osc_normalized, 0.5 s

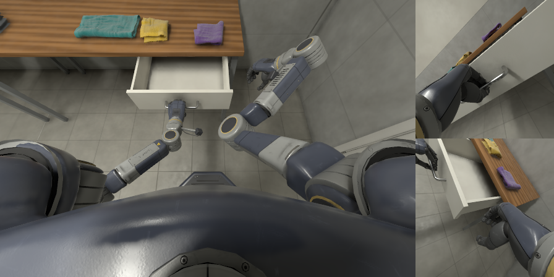R 541 -206 814, 0 0 -100, 76 64 0, 37, tips 15 21 124, 20 73 125, 4 73 125, -13 73 122, -27 75 109. L 496 121 691, 57 0 -82, -82 2 -57, 0, tips 15 -45 123, 19 -56 126, 3 -52 124, -12 -57 121, -28 -61 109. Base. Head 0 69. Camera 91 0 1324, 36 0 -93, 0 -100 0

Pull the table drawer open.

[0.000, 0.000, 0.000, 0.000, 0.000, 0.000, 0.23, 0.000, 0.000, 0.000, 0.000, 0.000, 0.000, 0.000, 0.000, 0.000, 0.000, 0.000, 0.000, 0.000, 0.000, 0.000, -0.181, 0.001, 0.000, 0.000, 0.000, 0.000, 1.00, -0.005, 0.009, 0.001, 0.000, 0.000, 0.000, 0.000, 0.000, 0.000, -0.002, 0.006, -0.006, 0.000, 0.000, 0.000, 0.000, 0.000, 0.000, 0.000, 0.000]
